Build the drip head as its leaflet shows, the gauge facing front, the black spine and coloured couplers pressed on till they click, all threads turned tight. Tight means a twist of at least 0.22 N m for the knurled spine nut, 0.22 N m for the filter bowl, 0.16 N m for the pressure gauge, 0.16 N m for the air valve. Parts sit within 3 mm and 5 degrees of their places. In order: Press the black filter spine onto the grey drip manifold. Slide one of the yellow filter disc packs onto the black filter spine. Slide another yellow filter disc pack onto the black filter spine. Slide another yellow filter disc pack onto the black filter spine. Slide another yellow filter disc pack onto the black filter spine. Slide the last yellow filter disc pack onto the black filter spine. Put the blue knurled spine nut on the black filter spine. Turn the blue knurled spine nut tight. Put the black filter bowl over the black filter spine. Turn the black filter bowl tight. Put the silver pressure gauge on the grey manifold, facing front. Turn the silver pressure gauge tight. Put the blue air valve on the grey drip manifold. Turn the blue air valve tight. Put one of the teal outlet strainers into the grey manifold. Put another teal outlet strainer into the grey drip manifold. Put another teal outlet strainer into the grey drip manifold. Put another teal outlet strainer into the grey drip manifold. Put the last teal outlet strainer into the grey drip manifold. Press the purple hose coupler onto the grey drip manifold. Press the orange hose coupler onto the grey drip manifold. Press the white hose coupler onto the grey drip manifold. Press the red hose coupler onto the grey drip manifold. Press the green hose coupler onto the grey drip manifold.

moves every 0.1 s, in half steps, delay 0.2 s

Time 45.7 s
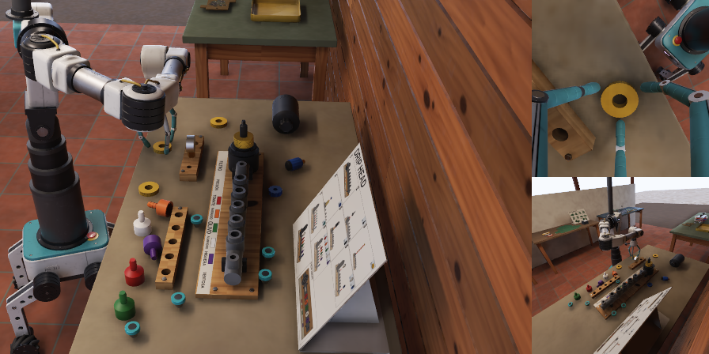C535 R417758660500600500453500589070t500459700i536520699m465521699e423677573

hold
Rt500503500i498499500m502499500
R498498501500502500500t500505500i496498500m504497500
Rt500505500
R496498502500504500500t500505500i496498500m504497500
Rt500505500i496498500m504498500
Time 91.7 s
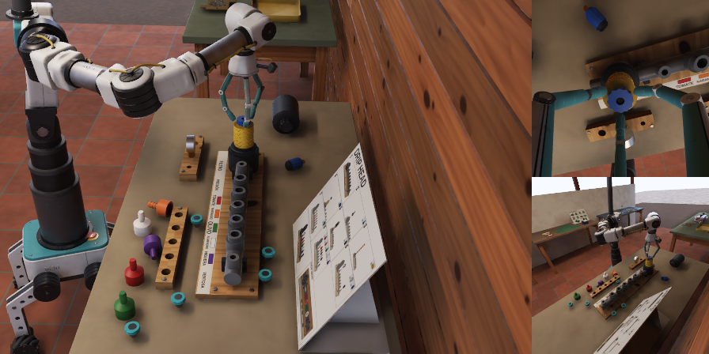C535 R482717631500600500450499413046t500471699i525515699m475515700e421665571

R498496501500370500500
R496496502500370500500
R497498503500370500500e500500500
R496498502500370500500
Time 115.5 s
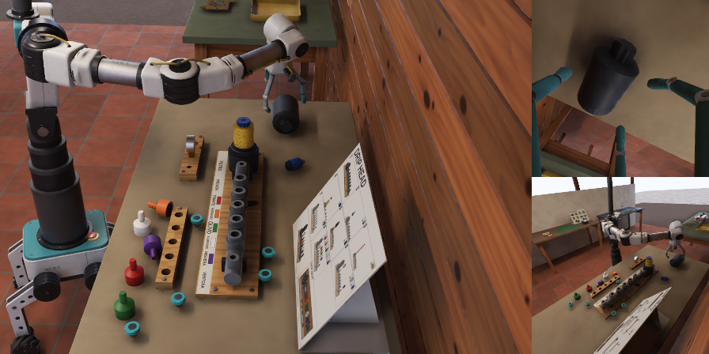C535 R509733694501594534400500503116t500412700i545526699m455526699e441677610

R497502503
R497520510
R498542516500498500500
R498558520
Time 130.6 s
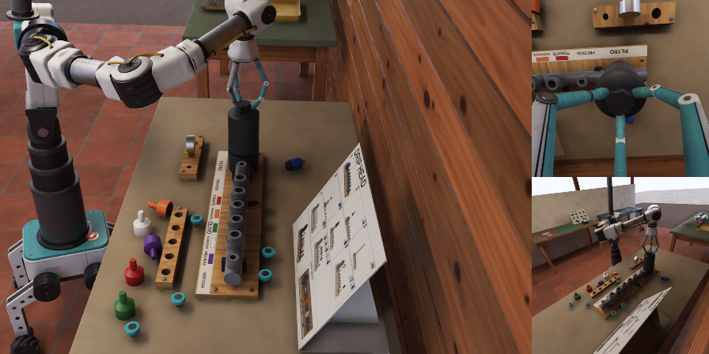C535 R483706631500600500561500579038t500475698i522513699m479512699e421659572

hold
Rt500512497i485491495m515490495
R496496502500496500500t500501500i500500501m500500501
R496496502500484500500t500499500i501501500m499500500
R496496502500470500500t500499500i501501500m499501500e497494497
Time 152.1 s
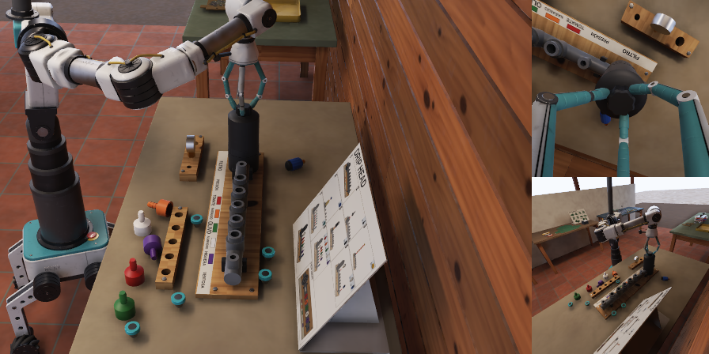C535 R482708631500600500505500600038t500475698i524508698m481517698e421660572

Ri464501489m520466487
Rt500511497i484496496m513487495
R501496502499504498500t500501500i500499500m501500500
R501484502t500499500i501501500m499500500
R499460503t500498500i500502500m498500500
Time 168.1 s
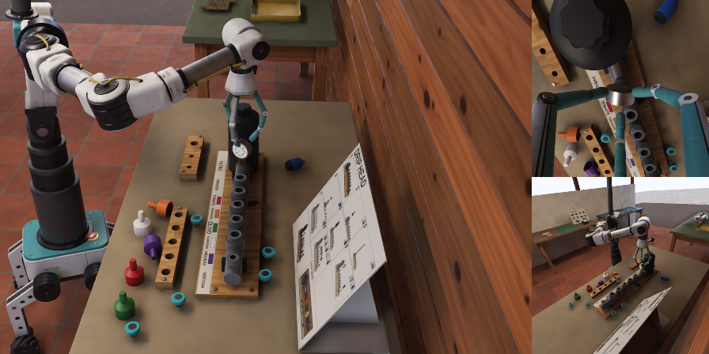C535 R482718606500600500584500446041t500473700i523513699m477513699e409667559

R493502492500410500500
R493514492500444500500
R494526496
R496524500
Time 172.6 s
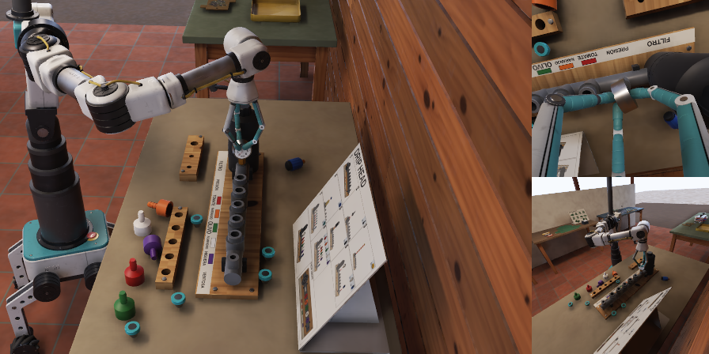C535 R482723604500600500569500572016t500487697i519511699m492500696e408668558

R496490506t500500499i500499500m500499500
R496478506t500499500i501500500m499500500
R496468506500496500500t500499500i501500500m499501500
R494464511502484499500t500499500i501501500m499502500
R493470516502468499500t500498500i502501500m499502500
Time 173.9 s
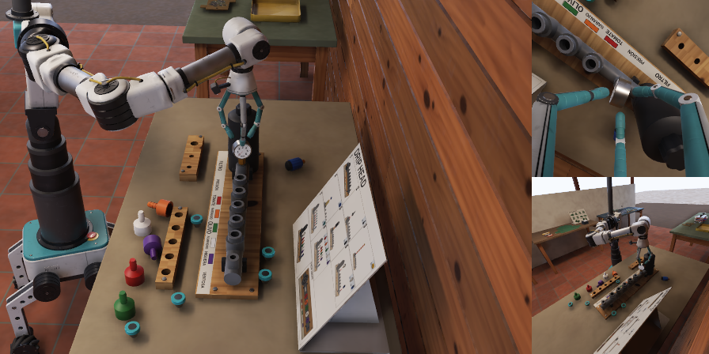C535 R482717607500600501459499591041t500474699i524514700m477513699e409666559

R498498501499368498500
R498498501499368498500
R496496502499368498500
R496496502500368500500e500496500
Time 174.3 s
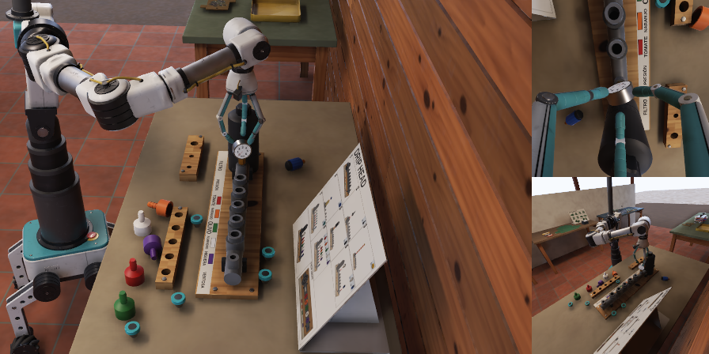C535 R482717606500600500405500532041t500473699i524514700m477513699e409667559

R496496502500368500500
R496496502500368500500
R496498502500368500500
R498498501500368500500
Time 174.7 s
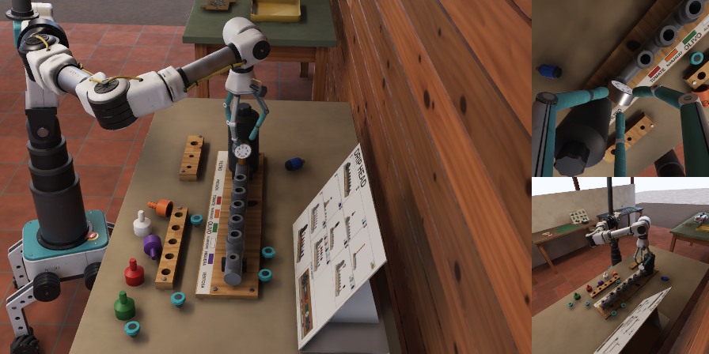C535 R482717606500600500412500452041t500473699i524514700m477513699e409666559

R499496503500368500500
R497496503500368500500
R496498502500368500500e500498500
R496498502500368500500
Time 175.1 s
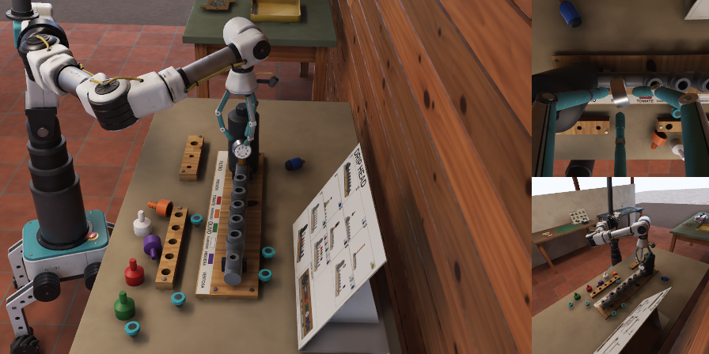C535 R482717607500600500466500406041t500473699i524514700m477513699e410667559

R496496502502368499500
R496496502502368499500
R498496501500368500500
R497498503500370500500
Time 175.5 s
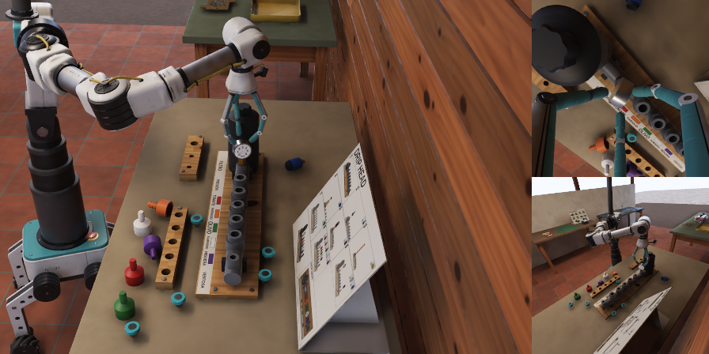C535 R482717606500600500555500416041t500473699i524514700m477513699e409667559

R497502508500388500500e500498500
R494510511500412500500
R496520510500446500500
R496530506
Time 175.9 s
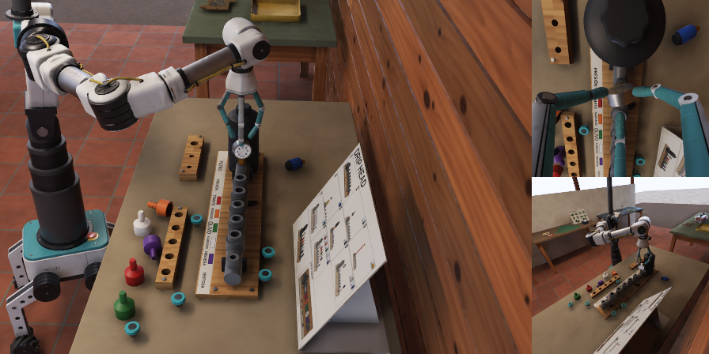C535 R482718607500600500593500463041t500473699i524514700m477513699e410667559

R497524503
hold
R496500502
hold
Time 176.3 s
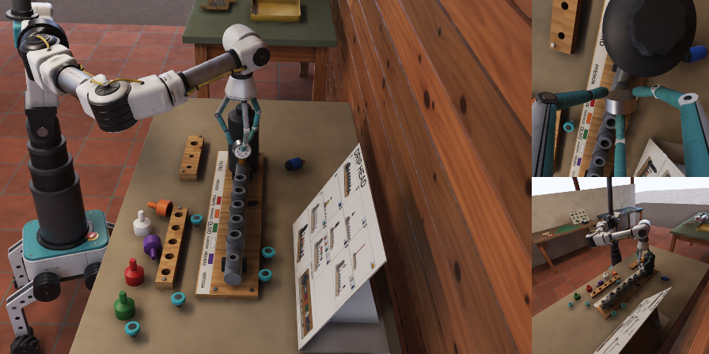C535 R481723608500600500596500473041t500473699i524514700m477513699e409668559

hold
Rt500505500i495497500m504498500
R498496501500502500500t500510500i491495500
R498496501500508500500t500504500i496497500m504498500
R499496503500514500500t500504500i495497500m504498500
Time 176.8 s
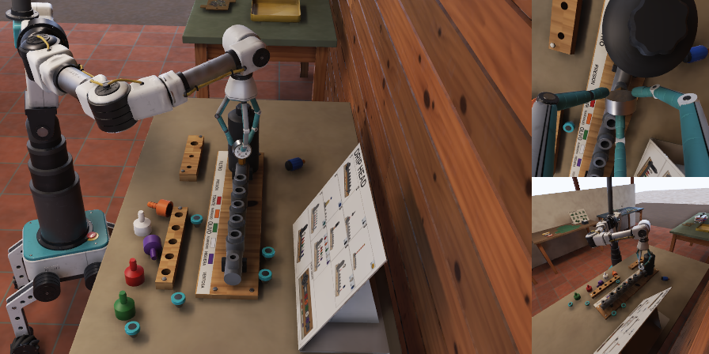C535 R481723608500600500596500472030t500480699i518510700m480512699e409668559

R499498503499530498500t500501499i498499499m502499499
R499498503499550498500t500509497i488494496m511494496
R501498502500582500500t500516495i478489492m521488492
R502496499500608500500t500522492i469485486m530482487
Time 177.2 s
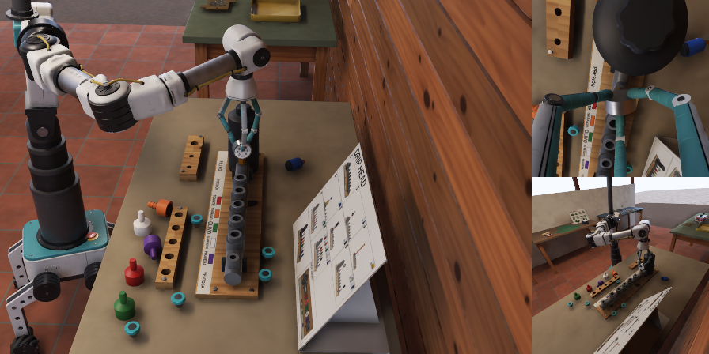C535 R482723608500600500590500456026t500483698i517507699m481512699e409668559

R504496498500626500500i473490488m530480486
R503496497500632500500t500517494i480501494m527478488e500496500
R505494496500632500500t500513496i487509498m519476490
R502494495499632498500t500510497i489512500m515476492
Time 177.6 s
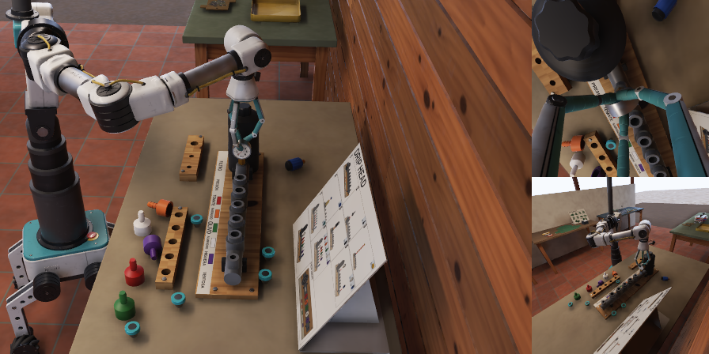C535 R483723608499600500529500404015t500489696i508494695m486515698e410668559

R501496493499632498500t500508498i491514500m512477493
R499496492499632498500t500505499i494514501m510480495
R495496493500632500500t500503499i497513501m509485495
R493498494500632500500t500501500i500512502m509490497
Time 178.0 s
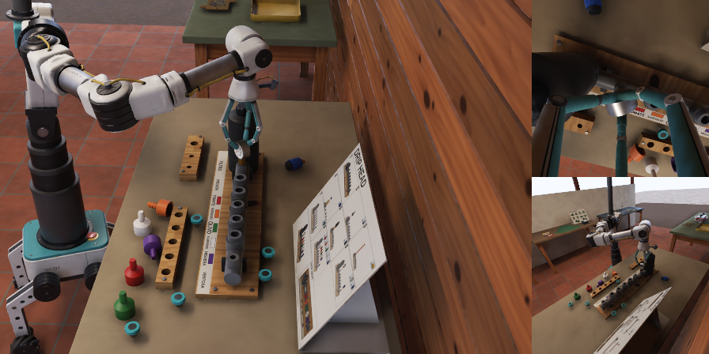C535 R484723607500600500459500409015t500489697i508498696m481512700e410668559

R490498497500632500500t500499500i502511502m508493497e497498497
R490498497500632500500t500498501i503510503m507494498e497496497
R488498498500632500500i501509502m506495498
R489498500500632500500t500502500i497508501m509491497
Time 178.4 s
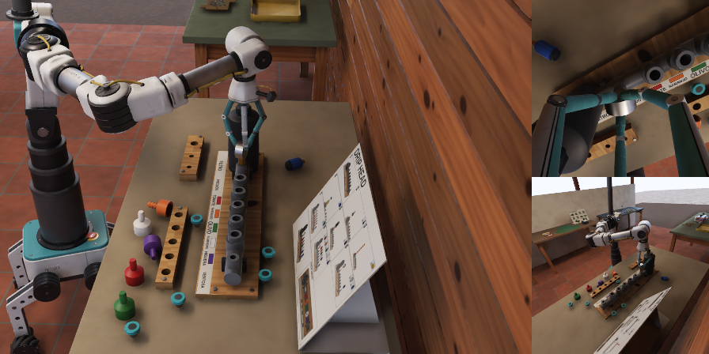C535 R483723605500600500402500478020t500486698i512501698m481512700e409668558

R489498500500632500500
R490498502500632500500t500502499i497507500m508492497
R489498505500632500500t500501499i498507500m507493497
R490498506500632500500t499500500i499507500m506494498
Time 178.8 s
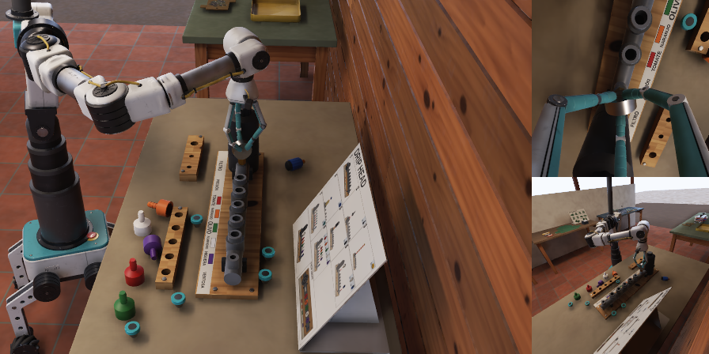C535 R482723605500600500412500548020t500487698i512502698m481511700e408668558

R491498506500632500500t500501500i497507500m507493497e497496497
R492496507500632500500t500506499i493506499m514489495
R493496509500632500500t500508497i490504498m517487493
R495498509500630500500t500505498i493506499m512490495
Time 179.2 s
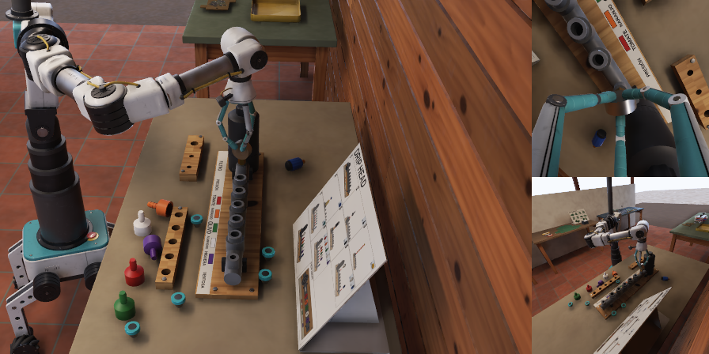C535 R480723605500600500486500599019t500487698i512502698m481511700e407668557

R497498508500612500500i494507500m512490496
R497496508500588500500t499503499m511490496
R498496505500554500500t499504498i493506499m513489495
hold
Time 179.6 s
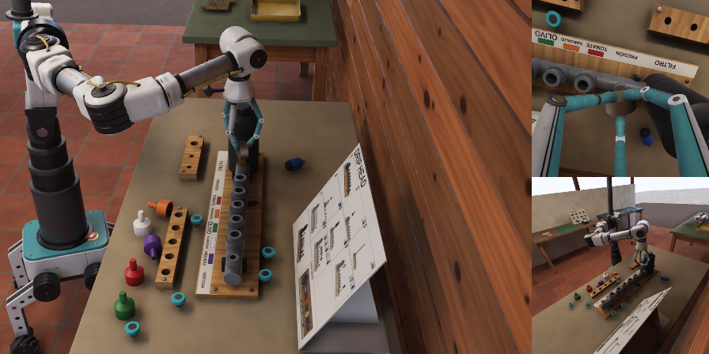C535 R480723606500600500549500587019t500487698i512503698m480511700e408668557

hold
Rt499507498i491505498m518487493
Rt499509497i487504497m523484490
Rt499507498i491501498m518487493
Rt500502499i497501499m506496498
R498490501t500499500i501501500m499500500
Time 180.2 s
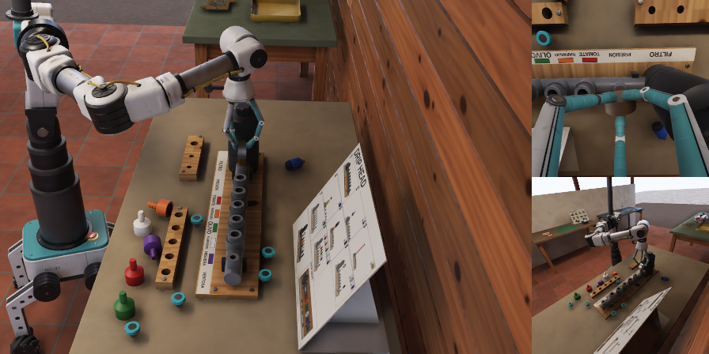C535 R480723607500600500554500584019t500487697i512502698m480511700e408669557

R498480501t500498500i502501500m499501500
R501470502500498500500t500498500i502502500m498501500
R505468502500486500500t500498500i502502500m498501500
R509472501500468500500t500494500i506505500m495502500
R506484500500442500500t500491501i509508501m496502500
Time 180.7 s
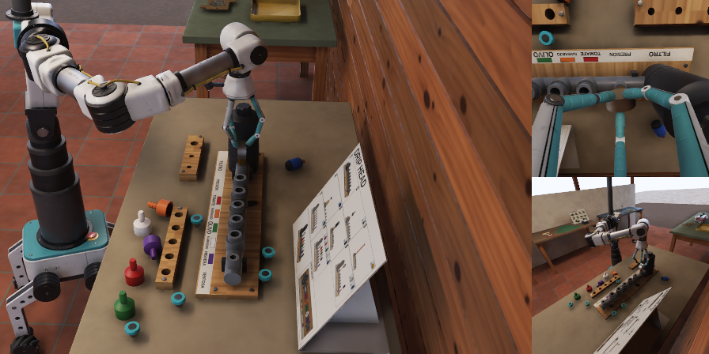C535 R481719607500600500552500585025t500484698i514504698m478512700e409668558

R503492501500418500500t500492501i507508501m499501499e503494503
R499496503500394500500t500495501i504505501m502500500
R497496503500378500500
R496498502500368500500t500498501
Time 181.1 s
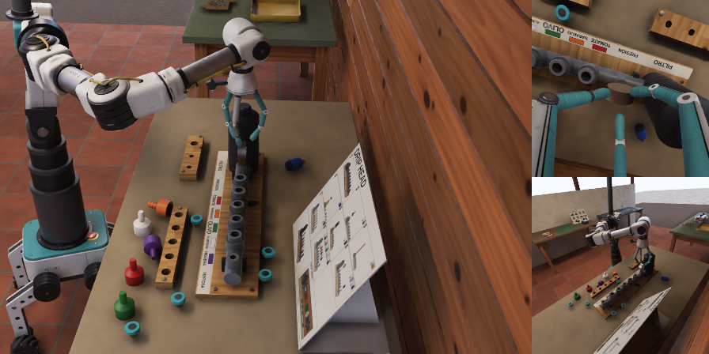C535 R482717606500600500508500600040t500475699i522512699m475514699e410667559

R496498502500364500500
R498496501502364499500
R498496501502364499500i500501500e500498500
R496498502499364498500
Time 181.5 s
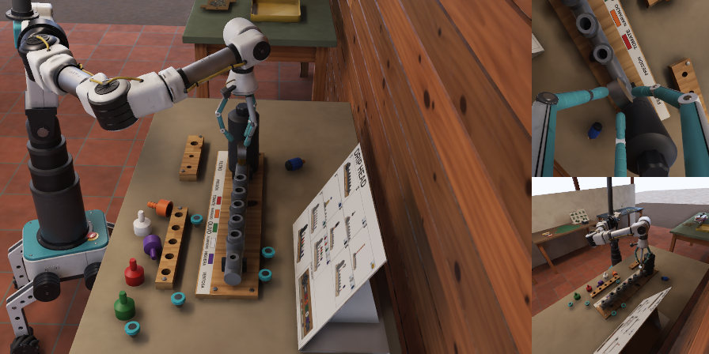C535 R482717606499600500425499566041t500473700i523513699m477514700e410667559

R496498502499364498500
R496496502499364498500
R498496501500364500500
R496498502500364500500
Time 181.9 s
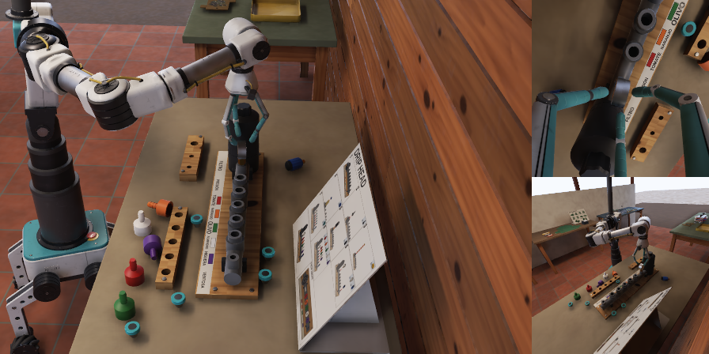C535 R482717606500600500401500487041t500473700i523513699m477514700e409667559

R497498503500364500500e500498500
R497496503500364500500
R496496502500364500500
R496498502500364500500
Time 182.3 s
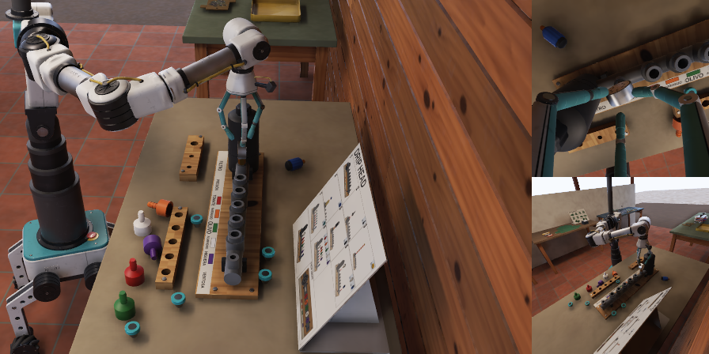C535 R482717606500600500436500423041t500473700i523513699m477514700e410667559

R498498501500364500500
R498496501500364500500
R496496502500362500500e497498497
R496496502500362500500
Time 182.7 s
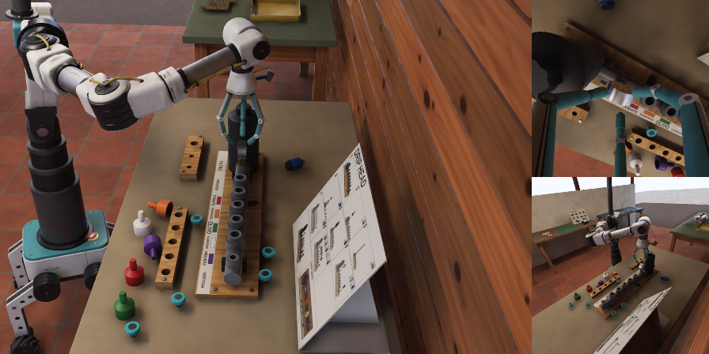C535 R482718606500600500515500401041t500473700i523513699m477514700e410667559

R496496502500364500500
R499496503500364500500
R499498503500368500500
R503504501500384500500
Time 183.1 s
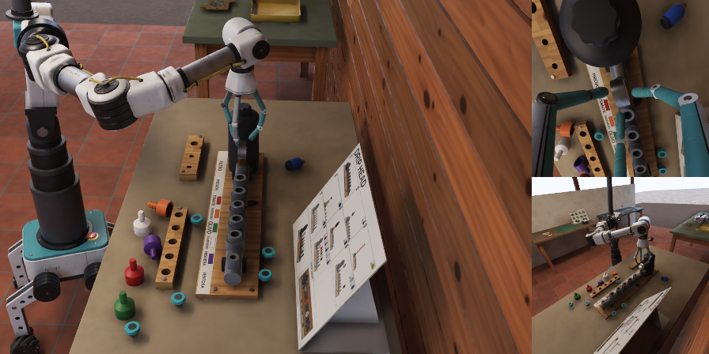C535 R482717606500600499585500447041t500473700i523513699m477514700e409667559

R507512501500408500500
R507522501500444500500
R503530503e497504497
R498524501
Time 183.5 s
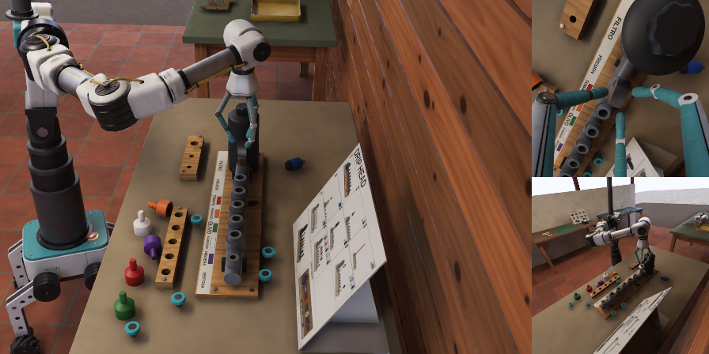C535 R483720607500600500600500506041t500473700i523513699m477514700e410668559

hold
R496500502500500500500
hold
hold
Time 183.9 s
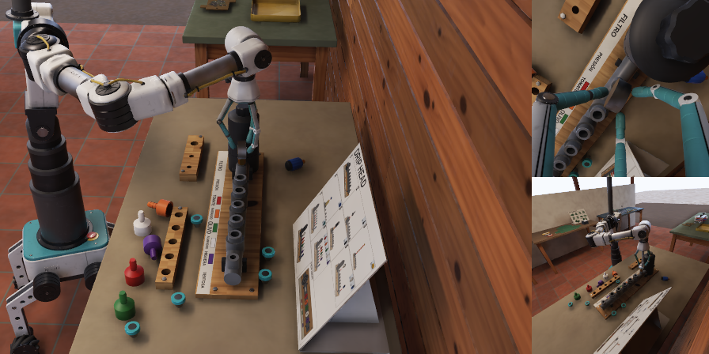C535 R483723606500600500600500507041t500473700i523513699m477514700e409668559

Rt500506500i496497500m505497500
R496496502500504500500t500510500i492495500
R496496502500508500500t500505500i496498500m505497500
R498496501500514500500t500500499i500500501m505497500
R498496501500530500500t500506498i495496498m507495498
R497496499500550500500t500516495i482489493m518489493
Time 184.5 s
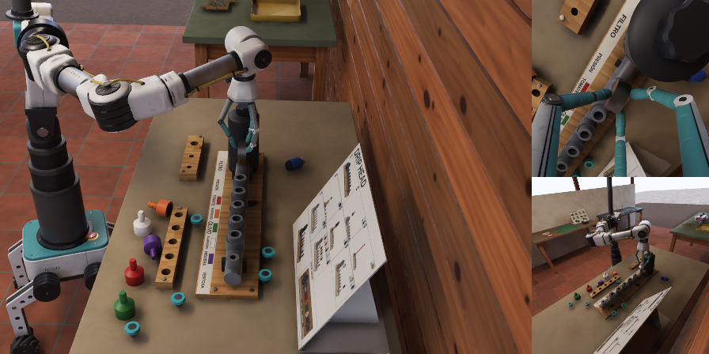C535 R483723606500600500600500503031t500478700i518511700m482512700e410668559

R495496498500580500500t500525492i472484488m527482487
R495496498500606500500t500527490i475484488m526481487
R494496496500622500500t500529489i482483490m516482491
R492496497499628498500t500526491i486482492m509482494
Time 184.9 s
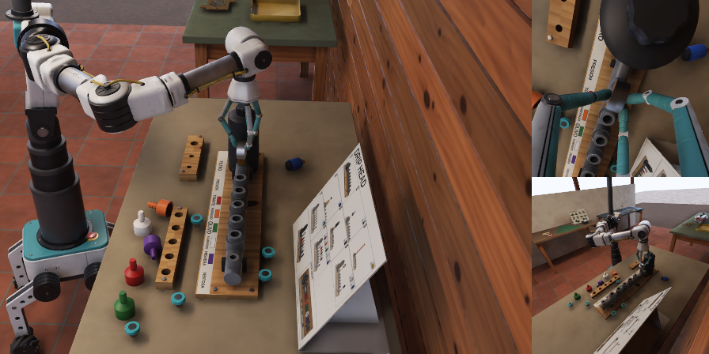C535 R483723606500600500592500460015t500480699i506509696m496510696e409668559

R492496497499630498500i488481492m508482494e493500494
R491496499499630498500t500525492i489481493m507481495
R491496499500630500500i490480493m506481495
R490496502500630500500m505481495
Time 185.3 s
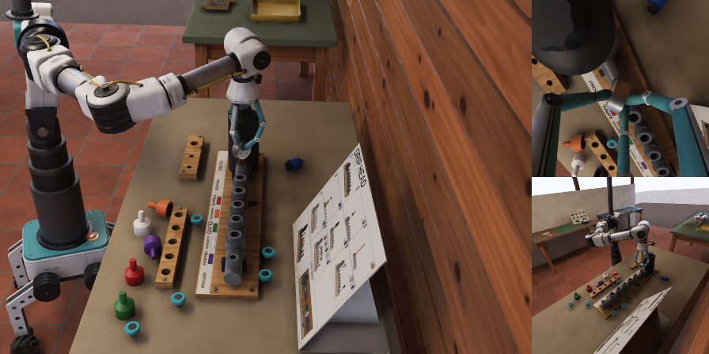C535 R482723605500600500535500406015t500480699i507508696m496509696e408668558

R491496504500630500500t500524492i492481494m503482496
R491496506500630500500t500523492i494482495m501483497e500496500
R491496506500630500500i496482495m499483497
R492496507500630500500t500522493i497483496m498484498
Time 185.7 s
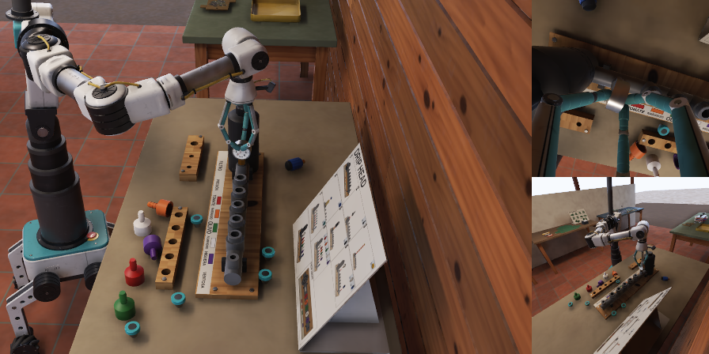C535 R481723605500600500447500415015t500479699i507508697m495509697e408669557

R494498507500630500500i498483496m497484498
R495496509498630501500m496484498
R497496508498630501500
R499498509500630500500
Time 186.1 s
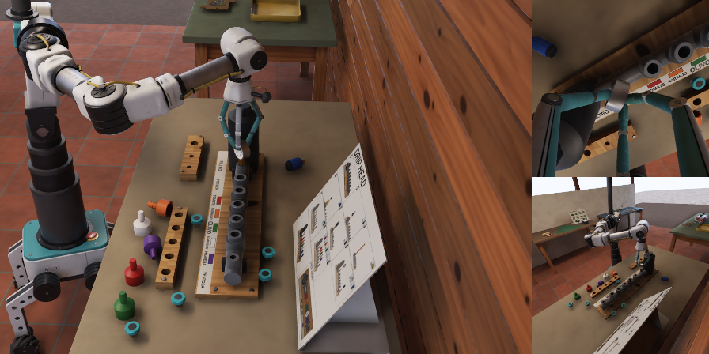C535 R480723606500600500402500480015t500479699i507507697m494509697e408669557

R499498509500630500500e500496500
R500498506500630500500
R502496506500630500500
R502498506500630500500
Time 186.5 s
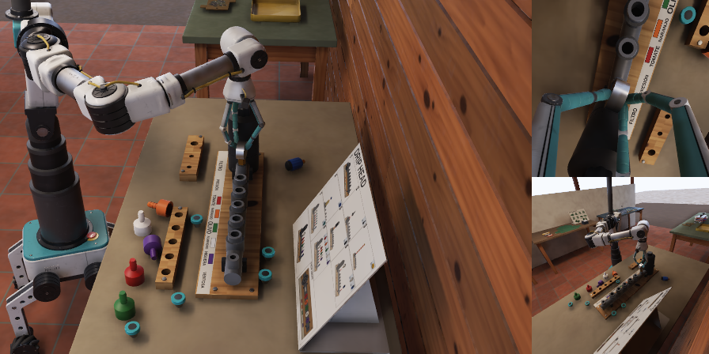C535 R481723607500600500418500557015t500479699i507507697m494509697e408668558

R504498505500630500500
R503498503500630500500
R503496501500630500500
R504496500500628500500t500523492e503496503
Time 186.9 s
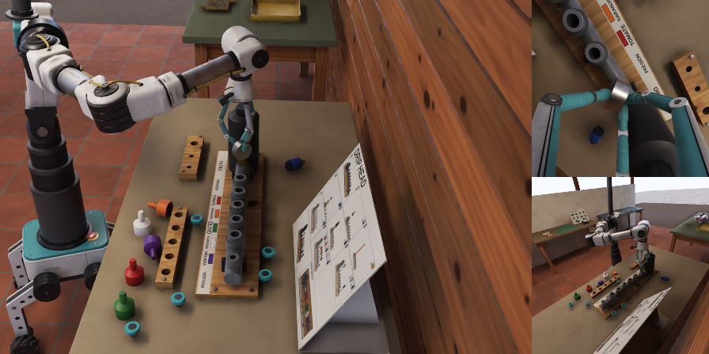C535 R482723608500600500484500599015t500479699i507507697m494509697e409669558

R502496499500610500500
R502496499500588500500
R499498498500554500500
Rt500524492i497482496m498484498
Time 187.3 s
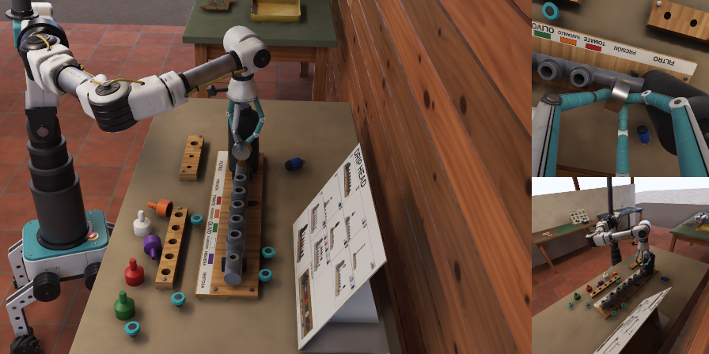C535 R483723608500600500543500590016t500479699i507507697m494509697e409668559

R496496502
hold
hold
Rt500518494i498488497m498489499
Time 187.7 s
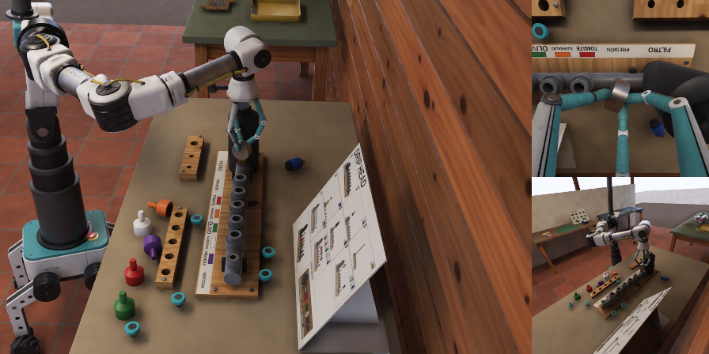C535 R483723608500600500552500585016t500479699i507507697m494509697e410668559

R496492502t500506498i499496499m499496499
R496480500t500499500i501500500m499500500
R496470500500498500500t500499500i502500500m499500500
R492464497500486500500t500498500i502500500m498500500
R491470493500468500500t500498500i502500500m498500500
R493482492500442500500t500494500i507503500m492502500
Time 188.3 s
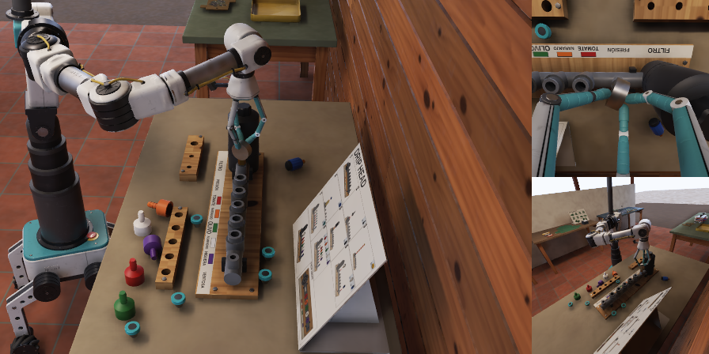C535 R482719607500600500548500588021t500477699i509509697m492510697e410667559

R494492496500418500500i511504501m488504501
R496496502500394500500t500498500i511504502m488503502
R496498502500378500500t500501500
R499496503500370500500i504501501m496500501e500496500
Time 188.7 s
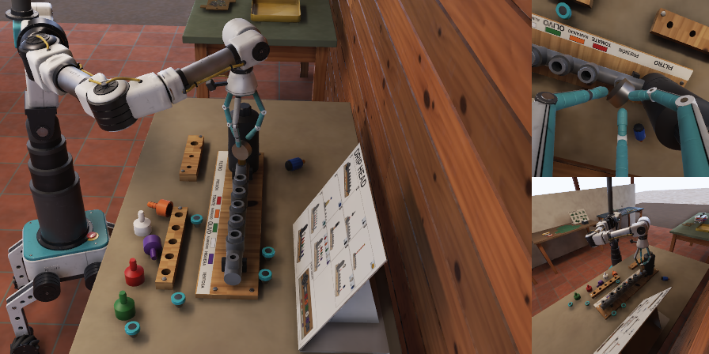C535 R482718606500600500496500600039t500472699i521513699m480514699e409667559

R498496501500366500500
R499496503500364500500
R496498502499364498500
R496498502499364498500
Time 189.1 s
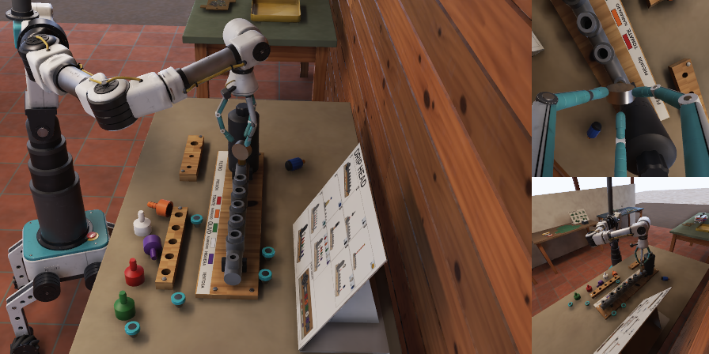C535 R482718606499600500431499572041t500473699i523514699m477513699e409667559

R496496502499364498500
R496496502500364500500
R497498503500366500500e500496500
R496498502500366500500
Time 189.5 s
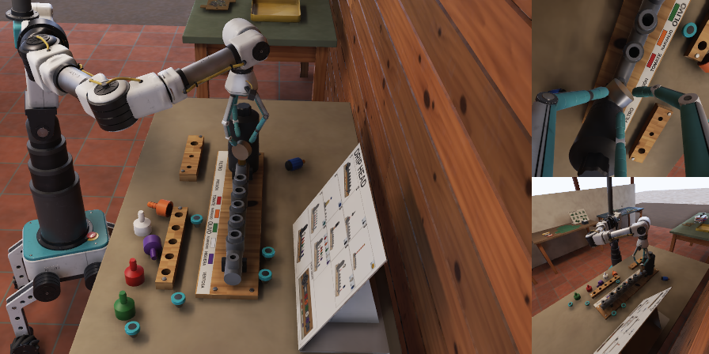C535 R482718606500600500401500485041t500473699i523514699m477513699e409667559

R496496502500364500500
R496496502500364500500
R498498501500364500500
R499496503500364500500
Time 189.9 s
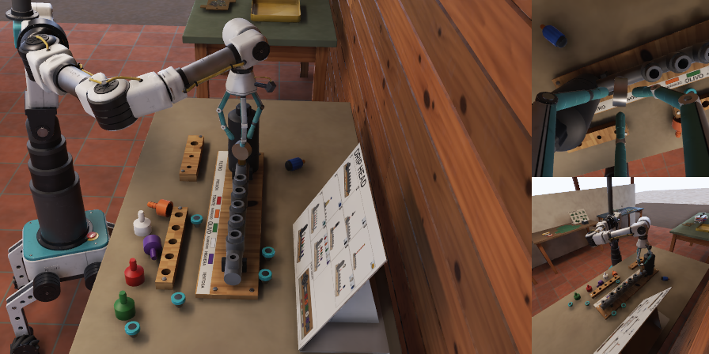C535 R482718606500600500445499416041t500473699i523514699m477513699e409667559

R498496501500364500500
R496498502500366500500e500498500
R496498502502366499500
R496496502502364499500
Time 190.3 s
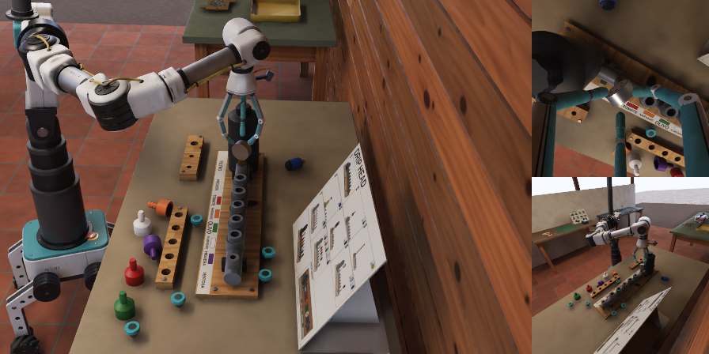C535 R482718606500600499526500403041t500473699i523514699m477513699e410667559

R496498502500364500500
R498498501500364500500
R498498501500368500500
R494502496500386500500e493498494
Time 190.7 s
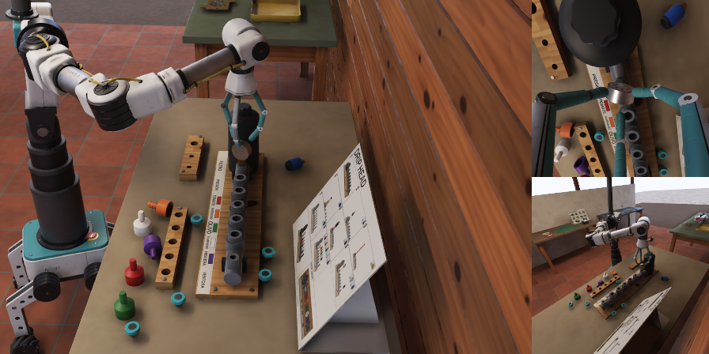C535 R482718606500600500584500446041t500473699i523514699m477513699e409667559

R493510492500410500500
R493520494500444500500
R494528496
R496524500
